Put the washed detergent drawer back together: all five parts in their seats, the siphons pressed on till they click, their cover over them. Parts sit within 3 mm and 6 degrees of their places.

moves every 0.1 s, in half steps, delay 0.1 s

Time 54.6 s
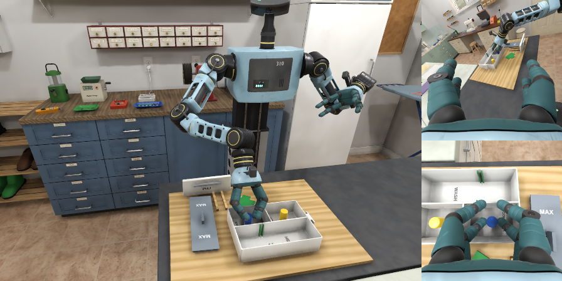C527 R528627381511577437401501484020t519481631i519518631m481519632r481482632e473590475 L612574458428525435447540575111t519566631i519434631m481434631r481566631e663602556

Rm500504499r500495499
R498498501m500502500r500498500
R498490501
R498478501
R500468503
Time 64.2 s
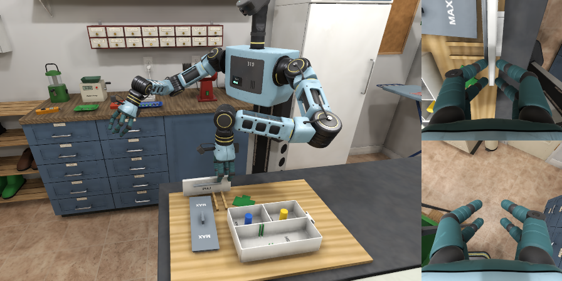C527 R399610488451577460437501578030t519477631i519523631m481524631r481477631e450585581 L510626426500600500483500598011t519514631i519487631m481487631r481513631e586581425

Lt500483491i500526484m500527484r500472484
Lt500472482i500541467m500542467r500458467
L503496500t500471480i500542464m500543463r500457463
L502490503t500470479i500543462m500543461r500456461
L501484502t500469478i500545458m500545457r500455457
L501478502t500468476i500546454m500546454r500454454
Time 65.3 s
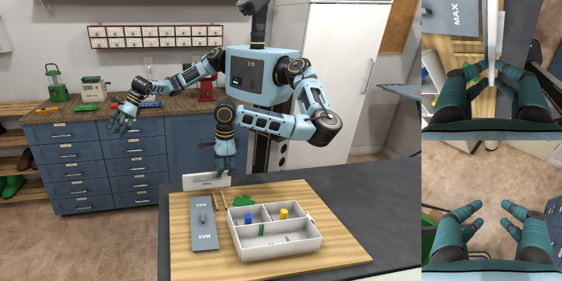C527 R399610488451577460437501578030t519477631i519523631m481524631r481477631e450585581 L510620426500600500482500598004t519510629i519490630m481490630r481510630e586579424

L533440487504478499500e522460485
L559448471507460499500
L587460459511442501500
L610472449514428502500
L625480445518418504500
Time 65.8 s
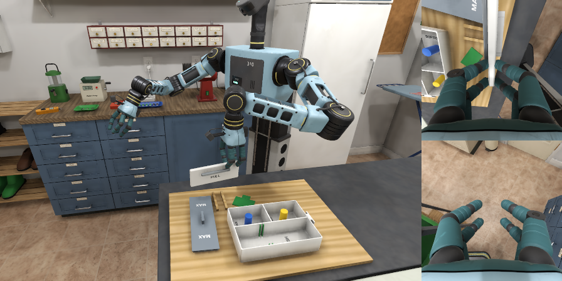C527 R398610488451577460437501578030t519477631i519523631m481524631r481477631e450585581 L518610422499600504463496593004t519510629i519490630m481490630r481510630e594571422

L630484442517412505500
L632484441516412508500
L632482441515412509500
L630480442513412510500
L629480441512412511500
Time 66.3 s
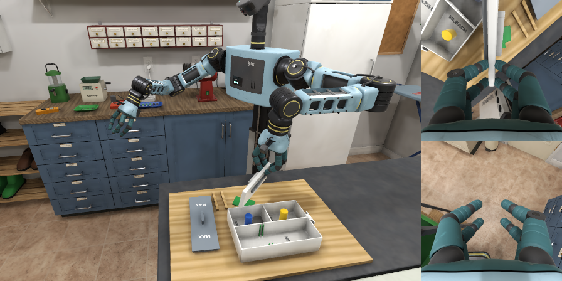C527 R399610487451577460437501578030t519477631i519523631m481524631r481477631e450585581 L545606410488598514416483552004t519510629i519490630m481490630r481510630e623550430

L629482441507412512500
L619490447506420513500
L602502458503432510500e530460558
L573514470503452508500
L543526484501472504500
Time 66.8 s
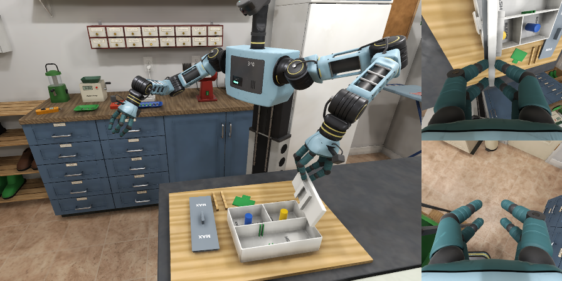C527 R399610488451577460437501578030t519477631i519523631m481524631r481477631e450585580 L570604398472596508404472493004t519510629i519490630m481490630r481510630e635527446

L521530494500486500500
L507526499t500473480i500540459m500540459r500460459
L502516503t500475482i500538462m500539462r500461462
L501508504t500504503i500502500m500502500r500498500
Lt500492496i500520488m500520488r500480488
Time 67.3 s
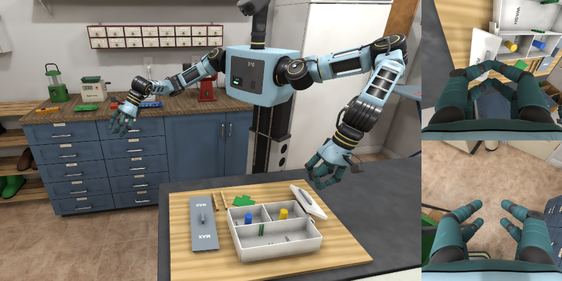C527 R399610487451577460437501578030t519477631i519523631m481524631r481477631e450586580 L576609395470595505406471480000t519505626i519496628m481495628r481504628e636527448

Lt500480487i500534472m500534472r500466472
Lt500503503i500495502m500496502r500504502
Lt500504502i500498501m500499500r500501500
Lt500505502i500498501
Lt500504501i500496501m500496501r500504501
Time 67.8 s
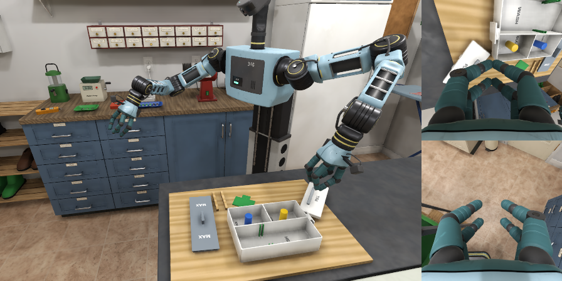C527 R399610487451577460437501578030t519477631i519523631m481524631r481477631e450586580 L576610395470595505406471481000t519508630i519494629m481493630r481507630e636528448

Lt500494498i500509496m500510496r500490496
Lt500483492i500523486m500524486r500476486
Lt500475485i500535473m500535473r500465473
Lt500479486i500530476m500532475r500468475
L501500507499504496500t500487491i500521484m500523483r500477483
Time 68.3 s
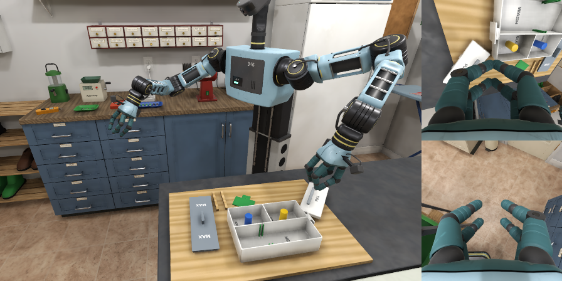C527 R399610487451577460437501578030t519477631i519523631m481524631r481477631e450586580 L576610395470595505406471481000t519507628i519497628m481495629r481505629e636528448

L502504512500510490500t500505499i500498497m500500496r500500496
L501514524498524478500t500521503i500476503m500478502r500522502
L501522537497538467500t500524503i500471504m500473503r500527503
L503534552491552453500t500518503i500475504m500477504r500523504
L506540562486562444500i500487502
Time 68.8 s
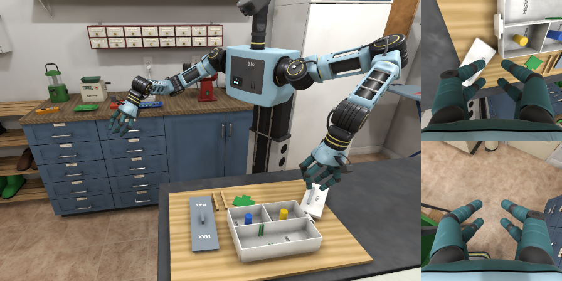C527 R399610487451577460437501578030t519477631i519523631m481524631r481477631e450586580 L576613399485599508401485496033t519527631i519478630m481477630r481523630e635527446

L505546565481568441500m500496500r500504500
L504548563477568442500t500499500i500499500
L502548554476560450500t500499500m500501500
L503546546477550462500i500501500r500499500
L503536536483534475500
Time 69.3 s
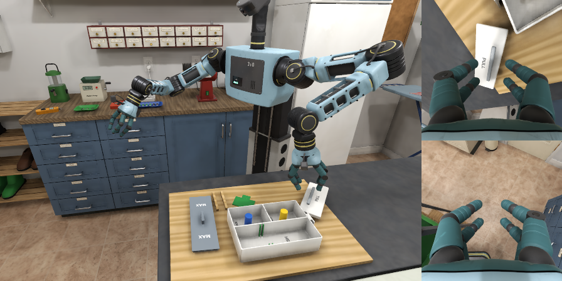C527 R399610488451577460437501578030t519477631i519523631m481524631r481477631e450586580 L578623412526596490413527540043t519530631i519470631m481470631r481530631e628531437

L503524526489520486500
L502512516t500499500i500501500m500501500r500499500
hold
hold
L502500503
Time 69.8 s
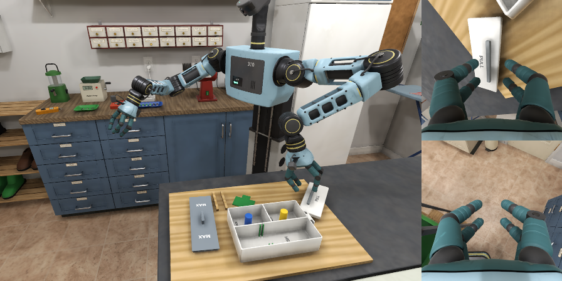C527 R399610488451577460437501578030t519477631i519523631m481524631r481477631e450586580 L579628415532593480421538548041t519529631i519471631m481471631r481529631e626537433

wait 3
L504512499
L509528495499502498500
L512538493
L513538494
L512528496
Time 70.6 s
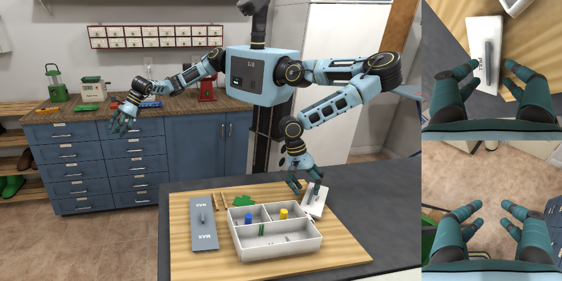C527 R399610488451577460437501578030t519477631i519523631m481524631r481477631e450586580 L580631414533592480421538549041t519529631i519471631m481471631r481529631e626539433

L509520498
hold
hold
hold
hold
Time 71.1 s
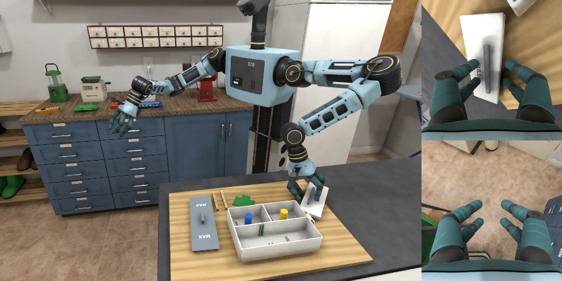C527 R399610487451577460437501578030t519477631i519523631m481524631r481477631e450586580 L581636413533592480422538549041t519529631i519471631m481471631r481529631e625541432

Lt500488500i500512500m500512500r500488500
hold
Lt500492500i500509500m500509500r500491500
Lt500494497i500511496m500511496r500489496
Lt500484492i500527487m500526487r500474488
Lt500474486i500540475m500539476r500462476
